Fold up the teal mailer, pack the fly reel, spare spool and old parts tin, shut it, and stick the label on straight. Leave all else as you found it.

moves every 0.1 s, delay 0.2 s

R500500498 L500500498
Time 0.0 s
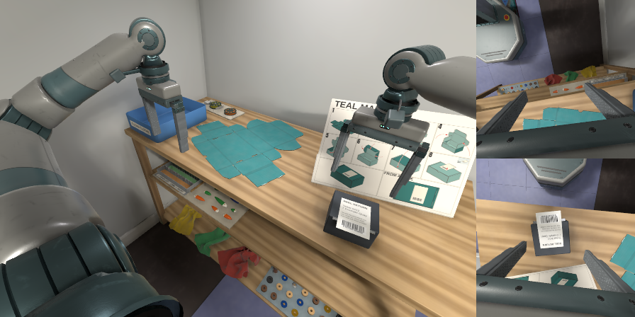C537 R576593349500600500426500567128e611537272 L449585383500600500426500567128e382555346 E542536

hold
L500500499
L500501499
L501502500500500499500
L502503500500500498500
R500501499 L502503501
L503504501500499497500
L503504502499499497500
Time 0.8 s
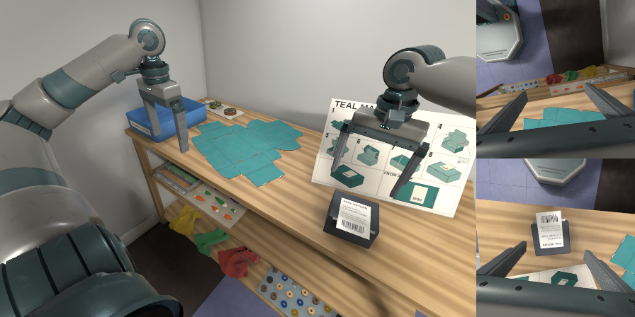C537 R576593349500600500426500567128e611537272 L449586383501600500426501567128e382556346 E542536

L504505502499499496500
Re498500502 L505506503499500495500e501509501
L506507503499500495500e501510501
L508508504499500494500e501512501
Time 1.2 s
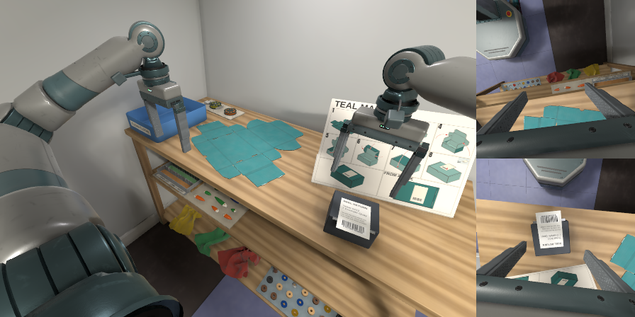C537 R576593349500600500426500567128e611537272 L450587384505600498425505566128e381558346 E542536

L509508504499500494500e504511503
L511509505499500494500e505512504
L513509505499500494500e505512504
L515509506499501493500e505512504
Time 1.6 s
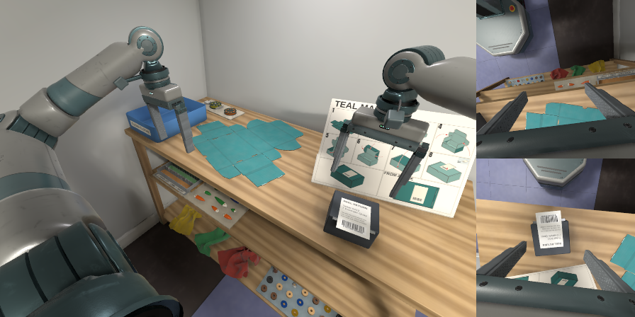C537 R576593349500600500426500567128e611537272 L453590386512599497426511566128e382563347 E542536

L517509506499501493500e505513504
L519509507500501492500e507513505
L521509508500501492500e510515507
L524509508500502492500e511514508
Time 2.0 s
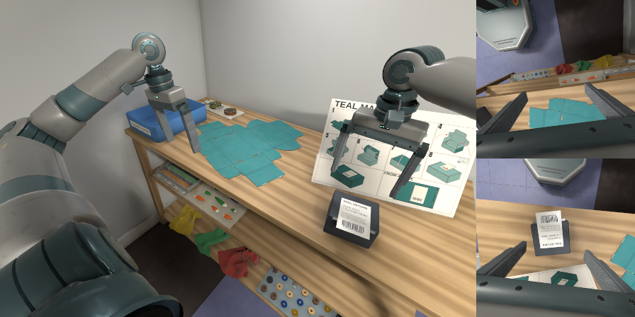C537 R576593349500600500426500567128e611537272 L457592388518598496427516566128e384566348 E542536

L527508508500503492500e514514510
L529507508500503492500
L532505508500503491500
L535504508500504491500e521514514
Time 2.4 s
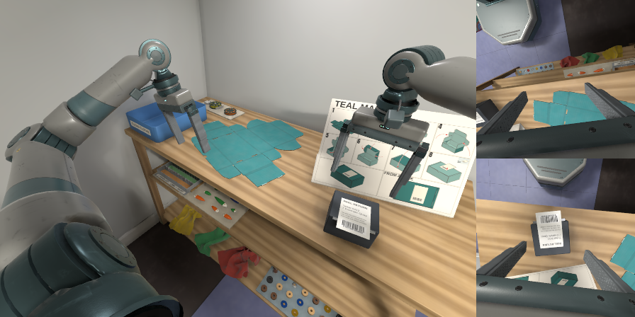C537 R576593349500600500426500567128e611537272 L466595391527596495431523568128e388572351 E542536

L538502508500505492500e522511515
L540500509501505492500e525507517
L542498508501505492500e526506517
L544496508502505492500e528505518
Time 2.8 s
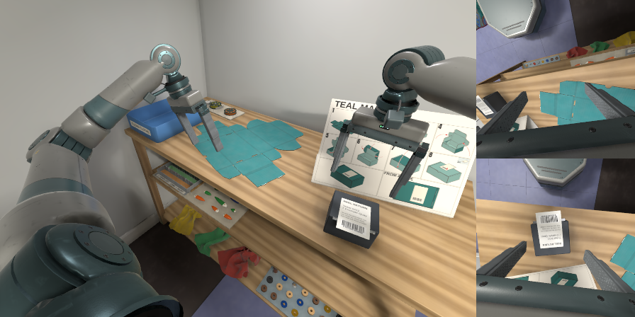C537 R576593349500600500426500567128e611537272 L477596394535593493436529571128e394575355 E542536

L545494507503506493500e529503518
L547493506503506494500e531500519
L548491505503507494500e532497519
L549491504503506495500e533494519
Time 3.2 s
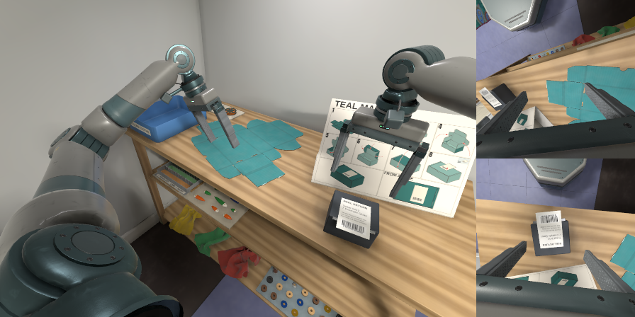C537 R576593349500600500426500567128e611537272 L490594397541591492443532576128e403576360 E542536

L548491502503506496500e532489518
L547493500502506498500e534487518
L546495498502506499500e533484517
L544498497501505501500e533482516
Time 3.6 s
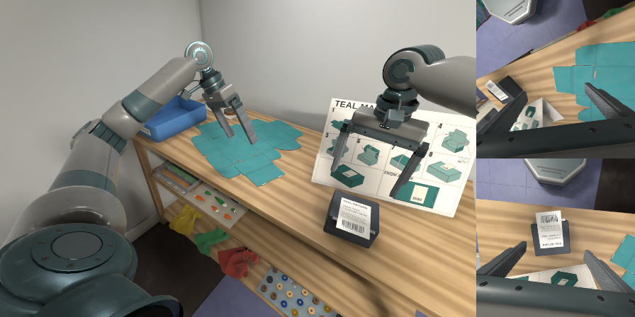C537 R576593349500600500426500567128e611537272 L505592398544589491450533580128e412574366 E542536

L542500496501504503500e533480515
L538502495501503504500e530477513
L535503495501502505500e530475512
L531503496501501506500e527473510
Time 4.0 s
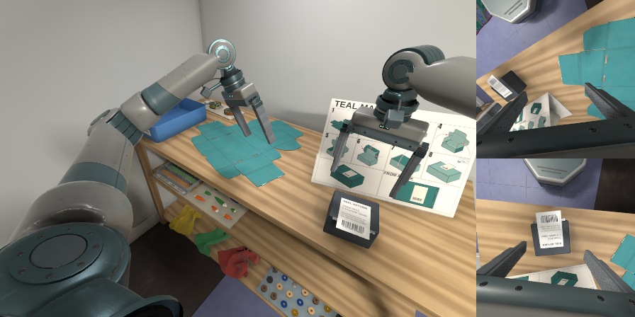C537 R576593349500600500426500567128e610537272 L519592398541590490453531583128e422568370 E542536

L527503498502500506500e526471509
Re499500500 L523502500502500506500e525469507
Re499500500 L520501501503499507500e523468506
L516500503503499507500e521468504
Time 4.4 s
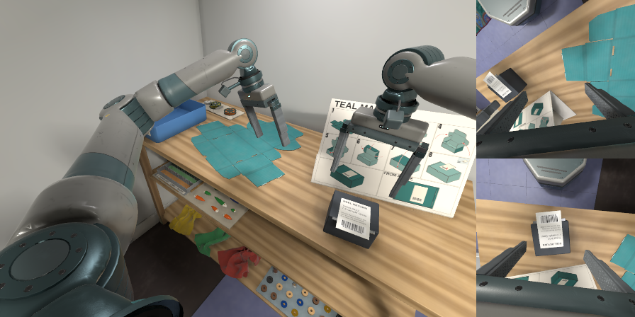C537 R575594349500600500426500567128e610537272 L528593397535593490452527584128e430560373 E542536

L513499505504498507500e521467503
L510498507505498507500e518466501
L507496509505497507500e517467500
L504495510505497506500e515468499
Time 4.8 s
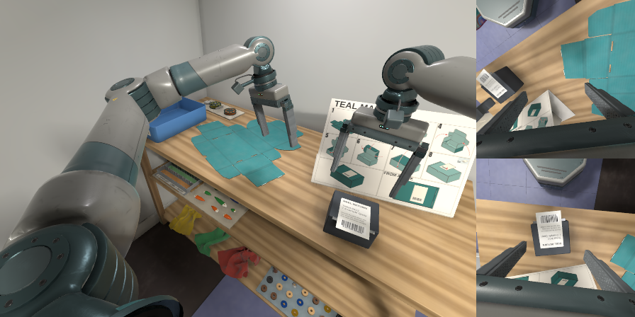C537 R575593349500600500426500567128e610536272 L532592399528596494449520584128e436549374 E542536

L502494511506496506500e514469498
L500494512506496506500e512470497
L497493513506496506500e511471496
L495492513506496505500e510472496
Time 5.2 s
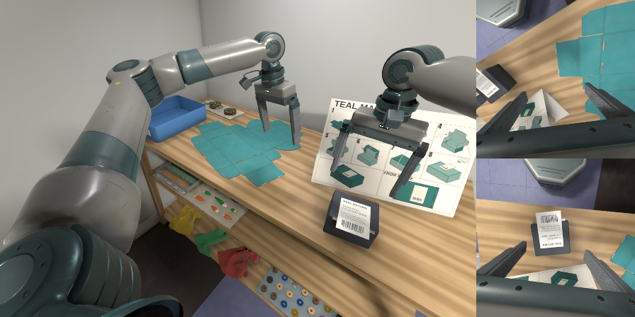C537 R575593349500600500426500567128e610536272 L533591402522598500445512583128e439540374 E542536

L494491513505496505500e508474495
L493491513505495505500e508476495
L493491513505495504500e507477495
L493491512505496504500e507479495
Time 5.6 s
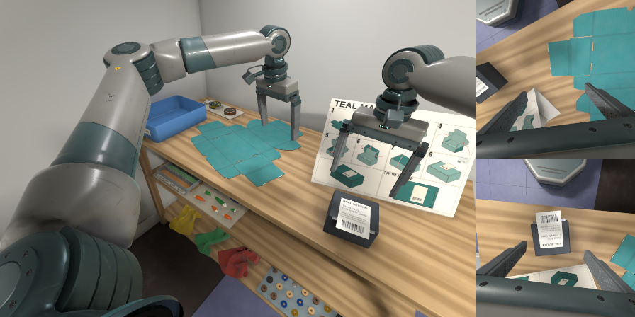C537 R575593349500600500426500567128e610536272 L532589406517598506441505581128e441533373 E542536

L492492511505496503500e505481495
L492492510504497503500e506484496
L493493508504497502500e504486496
L494493507503497502500e504489497
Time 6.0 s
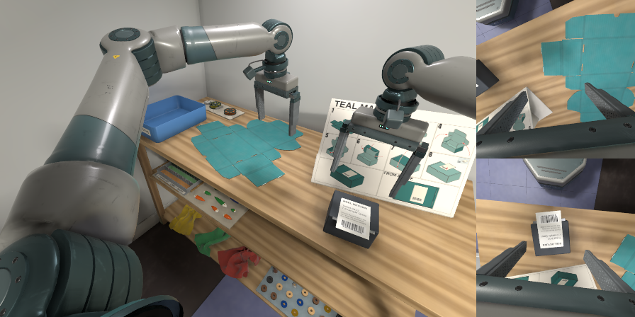C537 R575593349500600500426500567128e610536272 L530586411512599512437498578128e442525371 E542536

L495495505e504492498
L496496504502498501500e504493498
hold
hold
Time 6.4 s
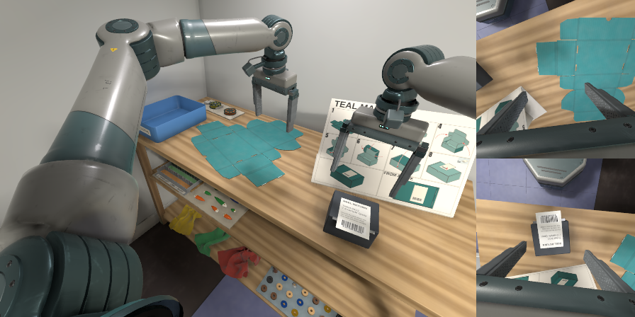C537 R575593349500600500426500567128e610536272 L528584413510598515435495576128e442522370 E542536

L499499499
hold
hold
hold
hold
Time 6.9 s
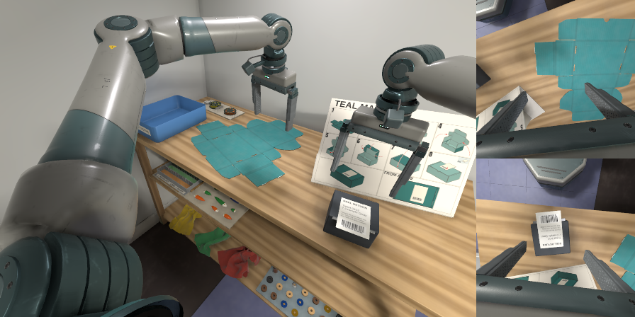C537 R575593349500600500426500567128e610536272 L527584414510598516435494576128e442521369 E542536

hold
hold
L501500497
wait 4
B500501500
B502506499
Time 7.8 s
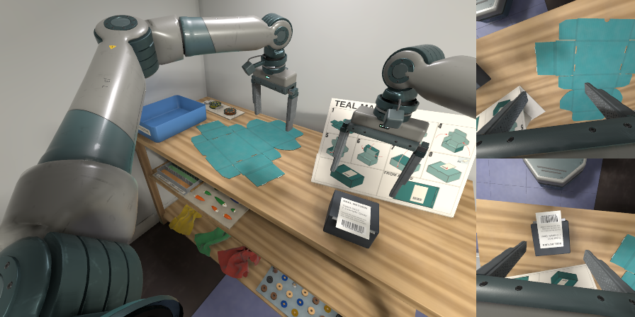C537 R575593349500600500426500567128e610536272 L528584413510598516435494576128e442521369 E542536

B504514498
B506524496
B508532495
L498501500 B510540493
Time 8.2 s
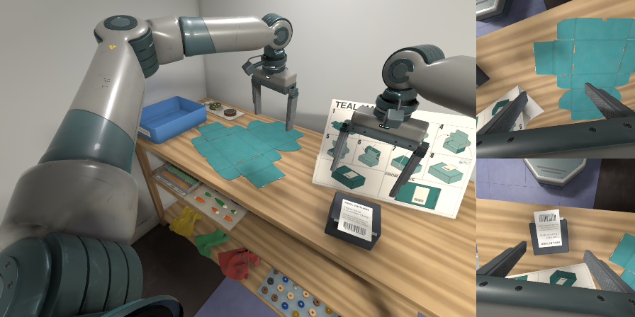C537 R575593349500600500426500567128e610536273 L527583414509598516435494576128e442521370 E542536

B512547493
B514554491
B515559491
B516563490
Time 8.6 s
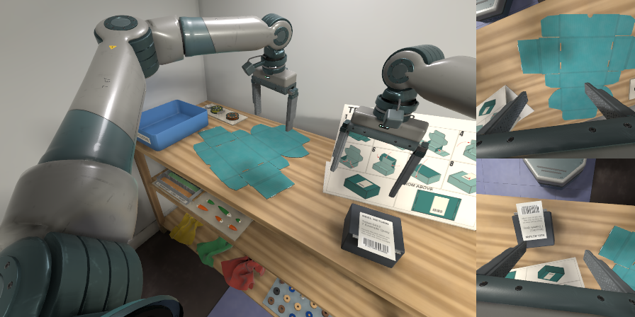C537 R575593349500600500426500567128e610536273 L527583414510598516435494576128e442521370 E542536

B517567489
B518569488
L500500499 B519571489
B519571489
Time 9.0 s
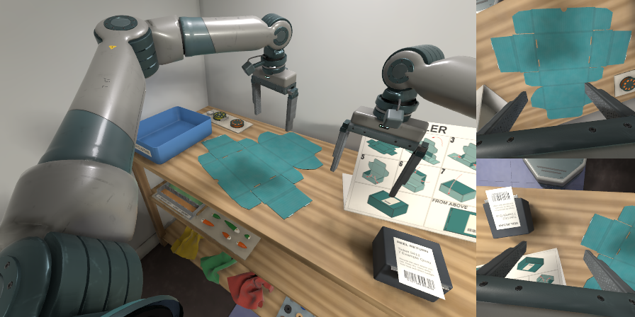C537 R575593349500600500426500567128e610536272 L527584414510598516435494576128e442521370 E542536

B518570489
B517567489
B516564490
B516560490
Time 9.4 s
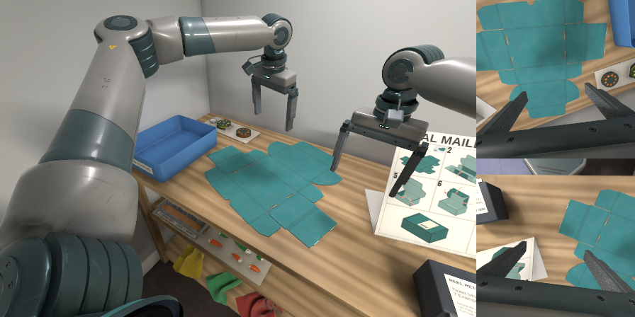C537 R575593349500600500426500567128e610536272 L528584413510598516435494576128e443521369 E542536

B514556491
B513549492
B511542493
B510534494
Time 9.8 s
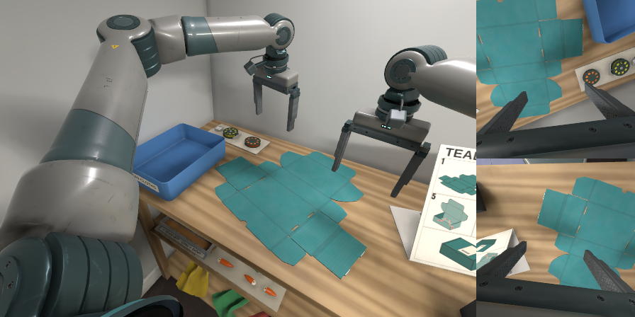C537 R578593348501600499426501567128e614536269 L530584413510598515435495576128e447520368 E542536

B507526496
B504517497
B501509499
hold
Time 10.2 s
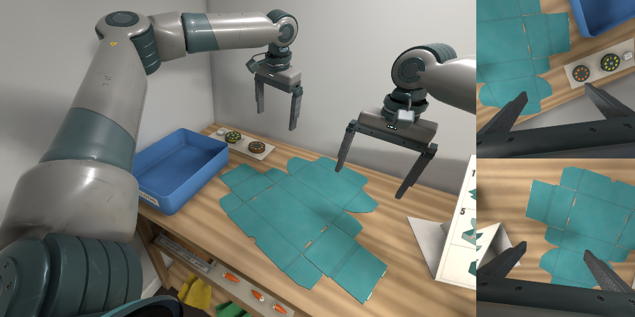C537 R578592346500600500426500567128e616535266 L530583410510598516435494576128e447519365 E542536

hold
hold
hold
hold
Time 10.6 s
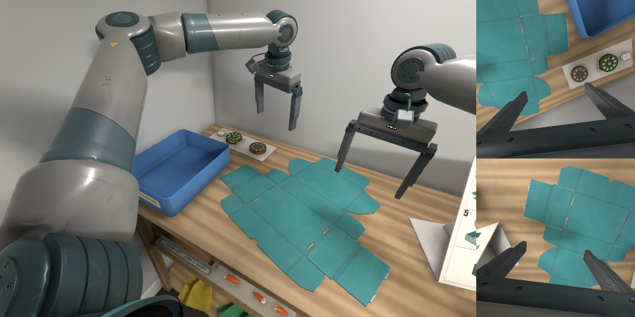C537 R578592347500600500426500567128e615535268 L530583411510598516435494576128e446519367 E542536

hold
hold
hold
L500500498 E496502
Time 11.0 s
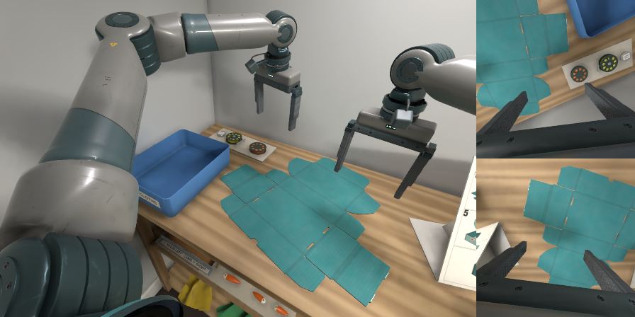C537 R578593347500600500426500567128e615535268 L530583411510598516435494576128e446519367 E542536

E477510
E451521
E430530
E430530
E451521
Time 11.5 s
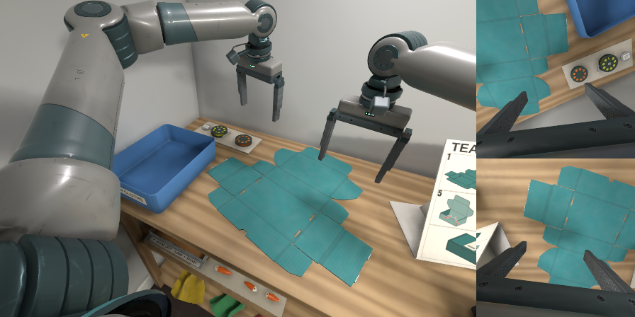C541 R559591358500600500417500555128e608534285 L502582414507598517424494565128e426518358 E533540

hold
hold
hold
hold
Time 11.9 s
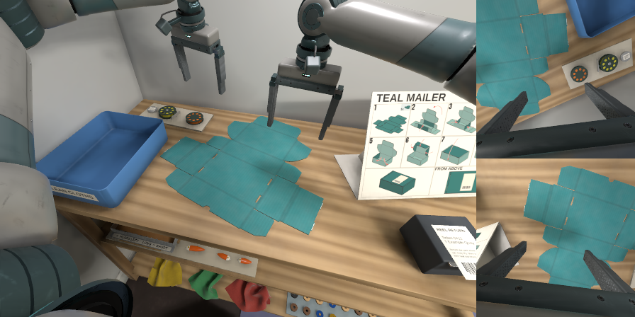C545 R537589367500600500409500540128e596532303 L471580413504598518415494552128e405517345 E524544

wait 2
R479513491503502498494 L515514510500500500474
R457526485507504497488 L530529521500500500460
R438538479509506495500 L543542531500500500460
R432542477511506495495 L548548535500500500462
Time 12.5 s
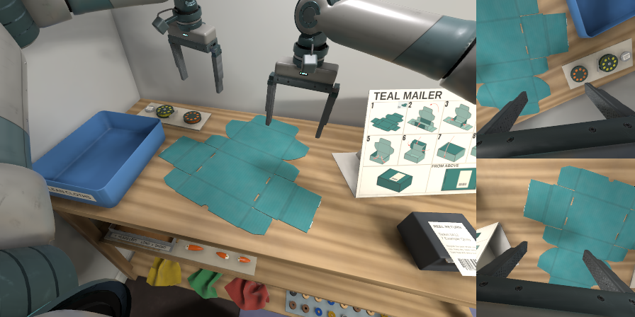C545 R534591366501600501409501541116e595533304 L472581414504598518414494551105e408518347 E524544

R430542476511506495500 L549549536e557528526
R429541475511506495494 L549549535501500500474
R428541475511507495500e429512515 L549548535
R432540476510506496500e428511512 L550548536502501500474
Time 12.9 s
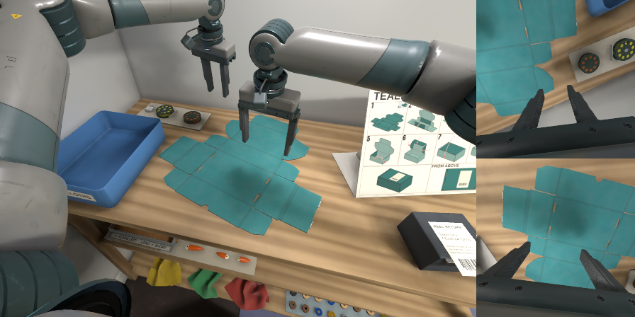C545 R513603360508599512412501547105e582537309 L486596425504599517414495551037e426525354 E524544

R450530482508505497500e442510508 L550549536
R472517489 L547547535
L535534525
L522520514
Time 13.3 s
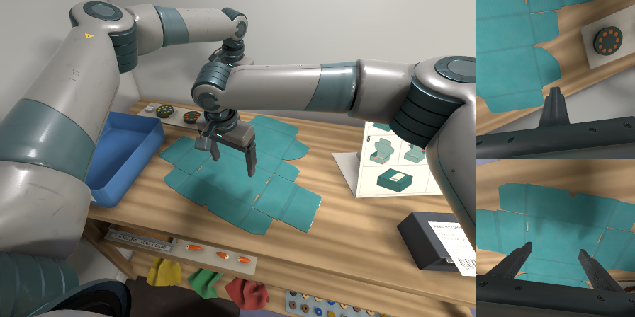C545 R493615353514597521415501553105e566539311 L502611437504598517415495552000e449536359 E524544

hold
L502502500501500500500
hold
hold
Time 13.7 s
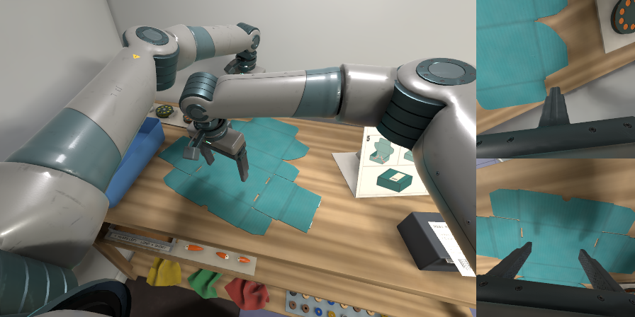C545 R492616353514597522415500553105e565539311 L508617442504598518415494552000e457541360 E524544

hold
hold
R500500498 L500499497
R500500497
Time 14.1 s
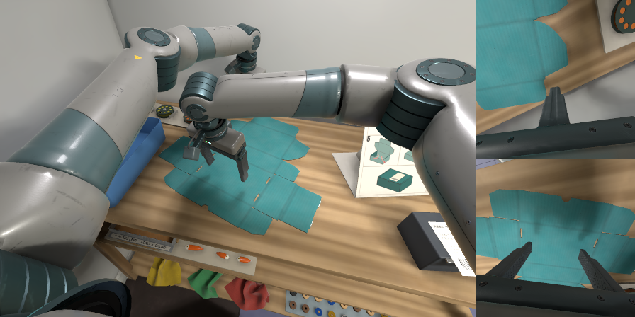C545 R492616353514597522415500553105e565539312 L508618442504598518415494552000e458542360 E524544

hold
R501500497
hold
hold
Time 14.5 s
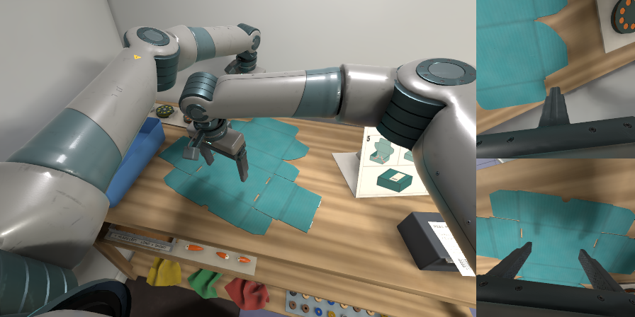C545 R491615352514597522415500553105e565539312 L508618442504598518415494552000e457541360 E524544

R501501498
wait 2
R500520498
R500537499
R500545498
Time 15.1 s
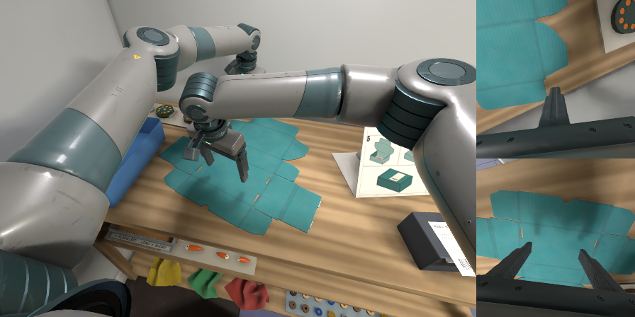C545 R492616352514597522415500553105e565540312 L508618442504598518415494552000e457541360 E524544

R500540499
R501533499
R502526497 L501499497
R510515489e500507500 L507499491
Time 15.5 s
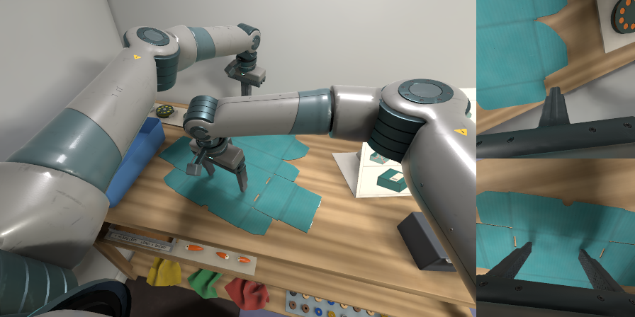C545 R491629352514597522415500553105e565548312 L508618442504598518415494552000e457541360 E524544

R518508479e511501499 L513500485e497500500
R527507470 L518502480
R532508466 L521500477
R534508465 L522500476
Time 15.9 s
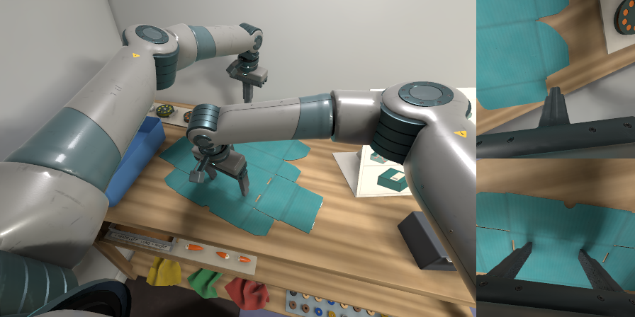C545 R495630349514596523415500553104e569547312 L511617439504598518415494552000e457540360 E524544

R532508466 L520499477
R525511474 L515500483
R516513483
hold
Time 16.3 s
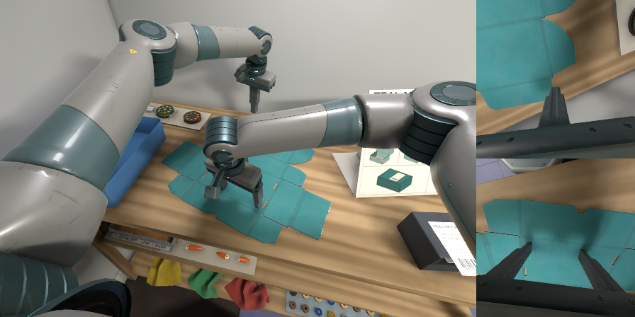C545 R503630340514596523415500553104e578546311 L517617433504598518415494552000e456538360 E524544

R505514494
hold
hold
L489518503500498500500
L478534507500497500500e486521504
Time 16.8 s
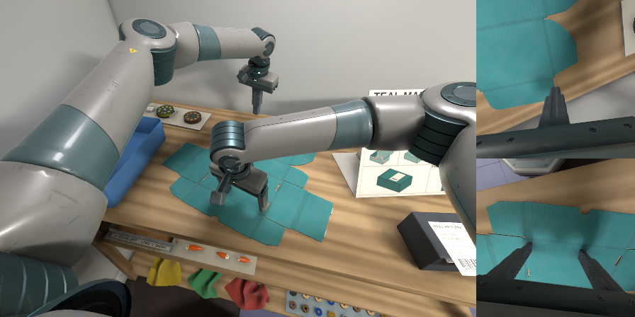C545 R505631339514596523415500553104e579547311 L518618432504598518415494552000e457538360 E524544

L477541507
L485535504500498500500
L494525499
L497517497
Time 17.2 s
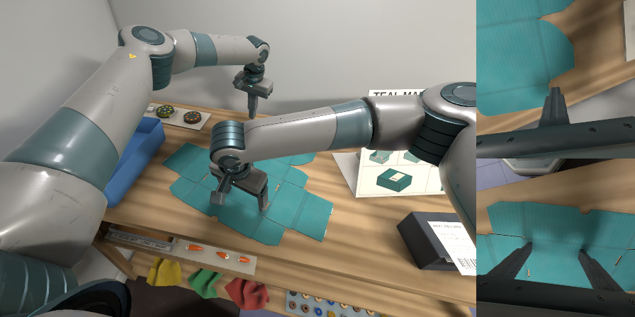C545 R505630339514596523415500553104e579547311 L513626434504598518414494550000e454543361 E524544

L496510492
L494504489
L494499488
L496495490
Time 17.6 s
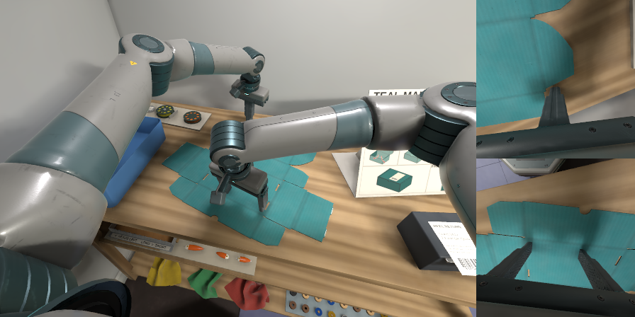C545 R504630339514596523415500553104e579547311 L511631433504598518413494549000e452544361 E524544

L497488492497500500500
L498479492494501500500
L498469489492501499500
L497465488491501499500e500490500
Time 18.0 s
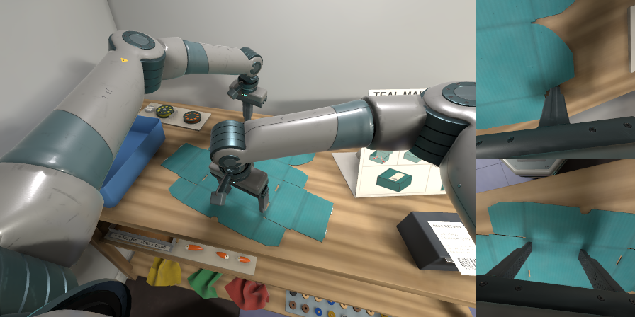C545 R505630338514597522415500553105e580547311 L509629431504598518413494549000e449542361 E524544

L502480495492501501500e514498499
L507501505494501503500
L511524510496500504500
L511537511497500504500
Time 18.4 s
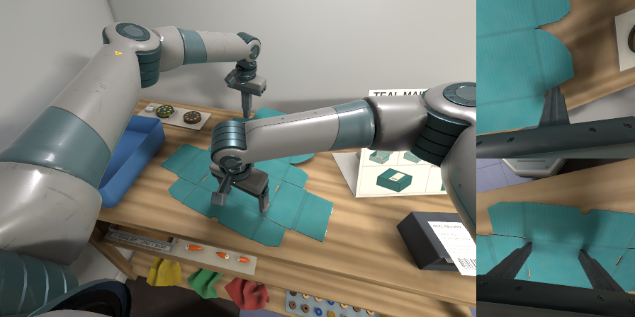C545 R505631338514597522415500552104e580547311 L509621431505599511413498550000e452540361 E524544

L505535506
L500525500
L496512493
L494502488
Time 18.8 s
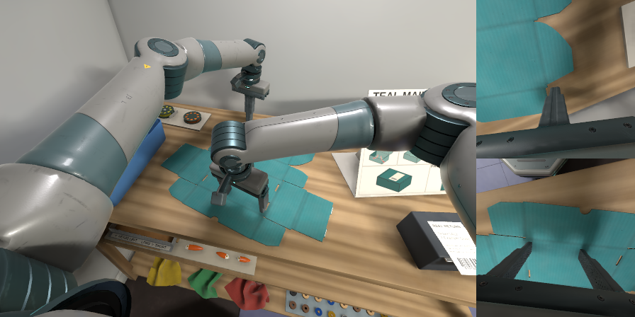C545 R505631338514597522415500552104e579547311 L511630434501600508414497550000e462549361 E524544

L494490488
L495479490499500498500
R503513499500501500500 L495467488496500496500e478483499
L493459485494501492500
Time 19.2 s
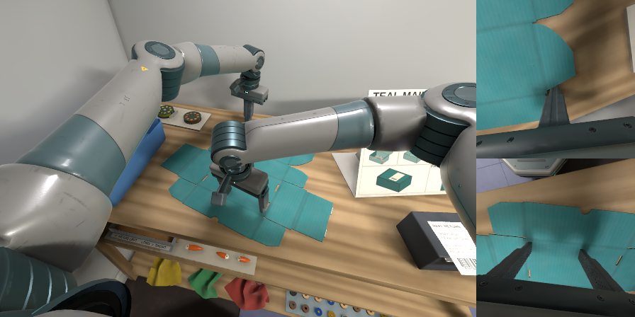C545 R505631338513597522415500552104e580547311 L510630432501600509413497550000e456546361 E524544

L489454479491502488500
L485453474489502485500
L482455469487502483500
L481460466485502483500
